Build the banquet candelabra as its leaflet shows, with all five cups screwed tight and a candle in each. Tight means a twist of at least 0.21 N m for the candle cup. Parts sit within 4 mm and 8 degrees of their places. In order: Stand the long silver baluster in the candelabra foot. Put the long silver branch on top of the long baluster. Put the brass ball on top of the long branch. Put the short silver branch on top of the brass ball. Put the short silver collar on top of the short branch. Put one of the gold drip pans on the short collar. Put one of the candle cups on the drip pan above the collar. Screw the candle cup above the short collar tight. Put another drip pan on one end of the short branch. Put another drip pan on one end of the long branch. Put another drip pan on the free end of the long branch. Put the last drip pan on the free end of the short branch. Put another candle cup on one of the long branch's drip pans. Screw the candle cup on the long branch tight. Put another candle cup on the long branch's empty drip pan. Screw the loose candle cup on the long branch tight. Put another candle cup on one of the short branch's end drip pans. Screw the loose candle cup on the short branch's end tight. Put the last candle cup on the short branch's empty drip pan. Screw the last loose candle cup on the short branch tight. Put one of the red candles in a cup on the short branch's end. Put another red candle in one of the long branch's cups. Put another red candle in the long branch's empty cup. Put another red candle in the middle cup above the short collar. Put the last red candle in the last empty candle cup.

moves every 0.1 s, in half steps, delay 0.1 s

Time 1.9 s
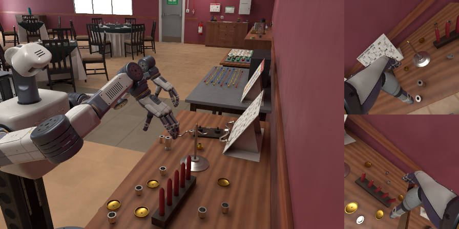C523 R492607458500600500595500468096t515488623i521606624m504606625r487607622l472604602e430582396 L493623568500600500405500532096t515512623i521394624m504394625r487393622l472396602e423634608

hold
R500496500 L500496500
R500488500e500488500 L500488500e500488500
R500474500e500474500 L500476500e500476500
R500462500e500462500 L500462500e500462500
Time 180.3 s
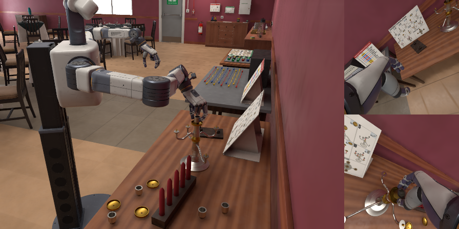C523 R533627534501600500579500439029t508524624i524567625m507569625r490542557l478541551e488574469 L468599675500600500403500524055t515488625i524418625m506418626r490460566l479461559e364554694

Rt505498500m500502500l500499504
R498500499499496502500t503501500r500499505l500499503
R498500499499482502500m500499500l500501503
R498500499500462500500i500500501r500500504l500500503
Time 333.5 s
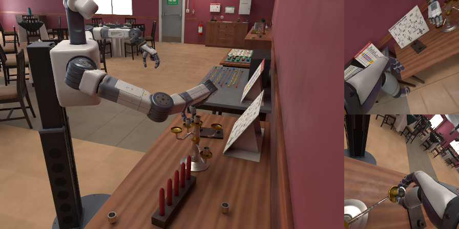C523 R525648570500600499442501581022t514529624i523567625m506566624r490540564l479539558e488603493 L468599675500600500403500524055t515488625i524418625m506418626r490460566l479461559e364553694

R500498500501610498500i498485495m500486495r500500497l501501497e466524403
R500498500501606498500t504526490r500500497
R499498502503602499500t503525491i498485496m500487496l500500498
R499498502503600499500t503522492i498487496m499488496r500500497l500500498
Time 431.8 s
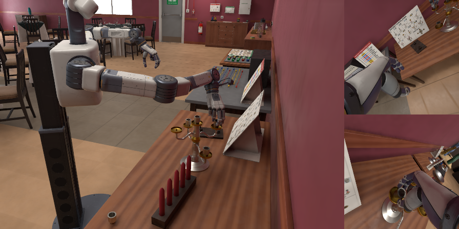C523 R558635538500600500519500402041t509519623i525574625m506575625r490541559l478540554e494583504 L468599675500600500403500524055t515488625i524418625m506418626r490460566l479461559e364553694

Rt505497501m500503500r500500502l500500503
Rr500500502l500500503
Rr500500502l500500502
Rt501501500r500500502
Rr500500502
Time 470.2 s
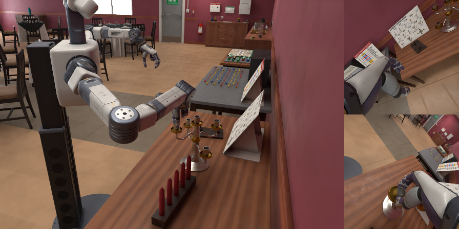C523 R508634528500600499509501600022t515529624i524566625m506565625r490540561l479540555e459592438 L468599675500600500403500524055t515488625i524418625m506418626r490460566l479461559e364552694

R499500502501594498500t503518494i498490497m500492497r500501497l500501498
R501500503500590500500
R501500503500592500500t502517495m500493498l500501498
R502500501500598500500i498491498r499501498e522522522
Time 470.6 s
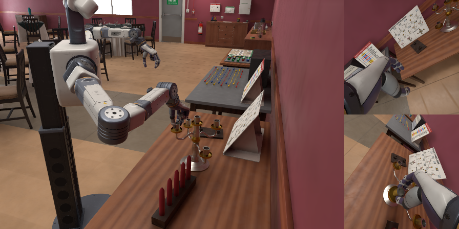C523 R508634528500600500569501573022t515529624i524566625m506565624r490541558l479541552e456592436 L468599675500600500403500524055t515488625i524418625m506418626r490460566l479461559e364552694

R502500501500602500500t503517495l500501499
R502500501500604500500t503516495m499494497r499501499
R502500501500598500500t503515496i499492498r500501499
R502500501498578499500t503514496i499493498m500495498
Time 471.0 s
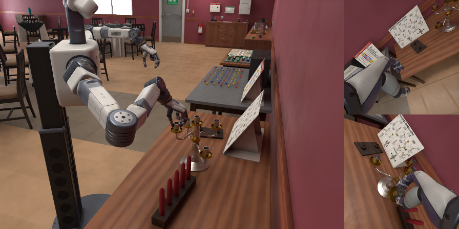C523 R508634528500600501600500509022t514529624i523566625m506565624r490542556l478542551e465601447 L468599675500600500403500524055t515488625i524418625m506418626r490460566l479461559e364552694

R503500499497550501500t502509498i499495499m500497499
R503500499497506501500t501503500i500499500m500499500
R503500499497462501500t500499500i500502500m500502500r500499500e483476467
R501502498497426501500t500498500i500504500m500504500
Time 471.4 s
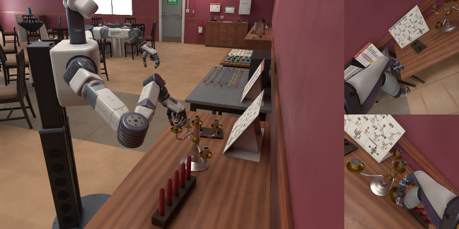C523 R508634528501600501599499487024t514527624i524566625m505565624r490543556l478542551e467602449 L468599675500600500403500524055t515488625i524418625m506418626r490460566l479461559e364552694

R501502498499406502500t500497499i500506500m500505500
R501502498499398502500i500504500
R501500498500398500500
R500498500502402501500t500498500r500499502l501498502e476456467
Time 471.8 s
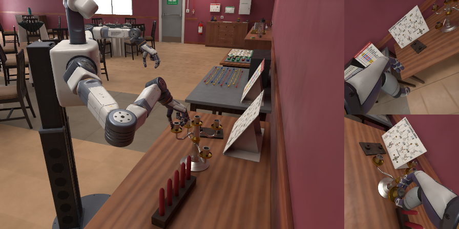C523 R508634528500600499586501551032t515524624i524571625m505570624r490542556l478542551e458593437 L468599675500600500403500524055t515488625i524418625m506418626r490460566l479461559e364553694

R501498498502408501500m501501501r500499506l500499503
R503500499502412501500i500501500r500499505l501498506
R503500499502410501500l500499504
R502500501502406501500m500501500r500501504
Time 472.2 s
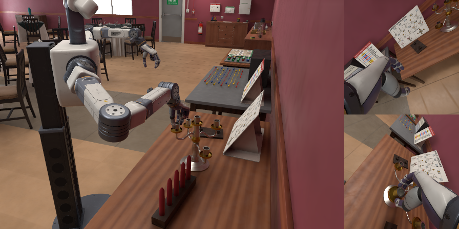C523 R508634528500600499536501593035t515522624i524572625m506571625r490540561l479540556e458589437 L468599675500600500403500524055t515488625i524418625m506418626r490460566l479461559e364553694

R500500500502402501500l500500502
R500500500500398500500
R502500501500396500500r500500502
R501500503500396500500t500500501l500500501e565506569
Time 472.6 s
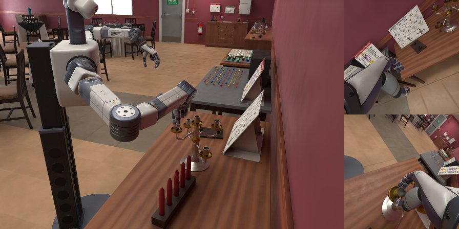C523 R508634528501600500467500594035t515522624i524572625m506572625r490541565l478540558e469593447 L468599675500600500403500524055t515488625i524418625m506418626r490460566l479461559e364553694

R499500502499398502500i500499500m500499500r500499501l501499501e563492571
R500498500497410501500t500504500i500495500m500495500
R501500498497430501500t501505500
R501502498497470501500t500505500i500495500m500495500
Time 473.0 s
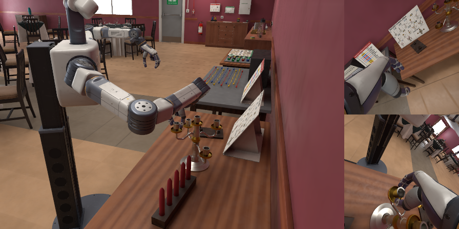C523 R508634528500600501415500552031t515524624i524569625m506569625r490540566l479539559e479593460 L468599675500600500403500524055t515488625i524418625m506418626r490460566l479461559e364553694

R500500500498514499500t500504500i500496500m500496500
R498500499498554499500t501509498i499495499m500495499r500500499
R499500497500584500500t502522493i499490497m500490496r500500497l500501498e455494437
R499500497500598500500t504528489i498487495m499488494l501500497
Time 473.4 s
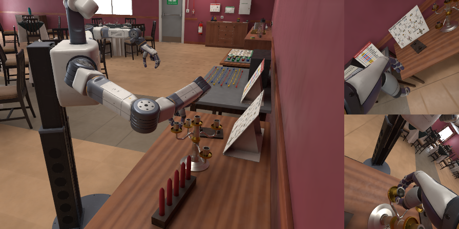C523 R508634528500600500425500566024t514527624i524566625m506565625r490540565l479539559e475593453 L468599675500600500403500524055t515488625i524418625m506418626r490460566l479461559e364553694

R500500500500604500500t504523492i498489496m499490495r500500497l501500497
R500500500501604498500t504521493i498489497m500489496r500500497l501500497
R500498500501604498500t503520494m500490497r500500497
R500498500503600499500t503519494m500491497r500500497l500500498
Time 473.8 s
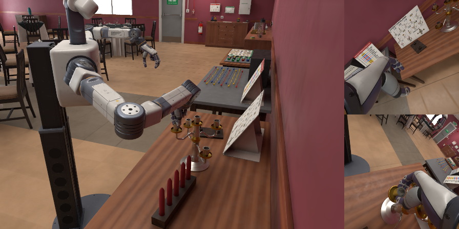C523 R508634528500600499489501599022t515529624i524566625m506565625r490540561l480539555e463590440 L468599675500600500403500524055t515488625i524418625m506418626r490460566l479461559e364553694

R500500500503594499500t502517495i498490497m500491497r500500497l500500498
R500500500501590498500t502513497i499493499m500494498l500500498
R500500500500588500500t502511497m500495498r500501498l500501498
R500500500500590500500t502510498i499494499
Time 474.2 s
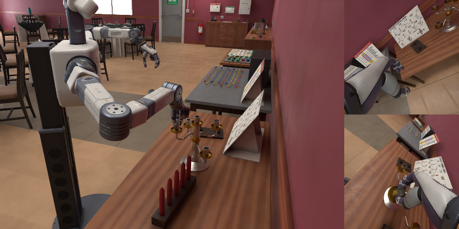C523 R508634528500600500553500585022t515528624i524566625m506565625r491540558l479539553e457588435 L468599675500600500403500524055t515488625i524418625m506418626r490460566l479461559e364553694

R500500500500596500500t502508498i499495499m500496499r499501499l500501499
R502500501500602500500t502507499i499496499m500497499r499501499l500501499
R502500501500604500500t501506499m500498499r499502499l500501500
R502500501500600500500t501505499i499497499r500501500l500501501
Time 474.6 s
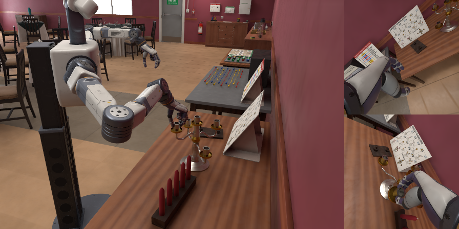C523 R508634528500600500595500531023t515527624i524565626m506565625r490541557l479541551e463594442 L468599675500600500403500524055t515488625i524418625m506418626r490460566l479461559e364553694

R502500501498584499500r500500502l500500502
R502500501497562501500t502505499i499498499m500499500
R500500500497534501500t503508498m500498499
Rt503510498i500497499m500497499
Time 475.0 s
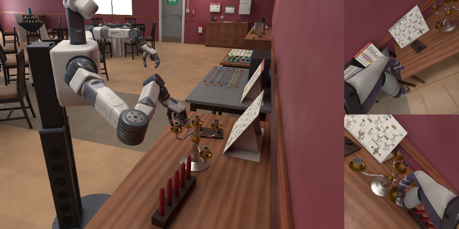C523 R508634528500600501598500478024t514526625i523565625m506565625r490542559l478541553e470601452 L468599675500600500403500524055t515488625i524418625m506418626r490460566l479461559e364553694

Rt503512497i500495499m500496499r500501499l500500499
Rt503514497i499494499m500495499r500501498
Rm500495498l500501498
R502500501499488502500t501507498i499497499m500498499l500501500
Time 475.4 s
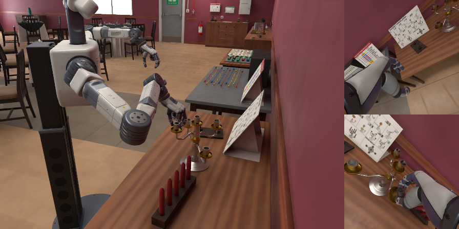C523 R508634528500600500597500476023t515527624i524565625m506565625r490543558l478541552e471601453 L468599675500600500403500524055t515488625i524418625m506418626r490460566l479461559e364553694

R500502500500466500500t500499500i501500500m500501500r500499501l500500501
R500502500500436500500t500498500i501503500m500503500
R500502500500408500500t500496500i500505500m500505500e447450429
R500500500500396500500t500495500i500506500m500506500r500500502l501499502
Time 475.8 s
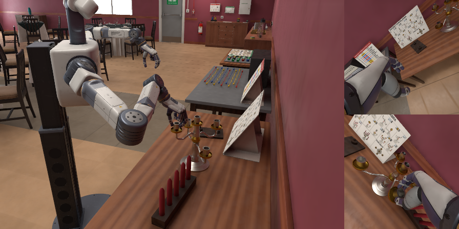C523 R508634528500600499600500509027t515525625i524567625m506567625r490542558l478541553e464596443 L468599675500600500403500524055t515488625i524418625m506418626r490460566l479461559e364553694

R499500497502398501500r500498503l501498503
R498500499502402501500t500499500i500502500r500497504l500499502e467456463
R500498500502406501500r500498503l500500502
R503498499503410499500r500500502l501500502
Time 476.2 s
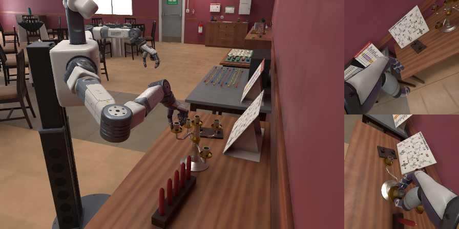C523 R508634528500600499569501573036t515521625i524572625m506572625r490539562l478540555e457587435 L468599675500600500403500524055t515488625i524418625m506418626r490460566l479461559e364552694

R503500499503410499500r500500502l501500502
R500500500502408501500r500500502
R500500500502404501500r500500502l500500502
R502500501500394500500
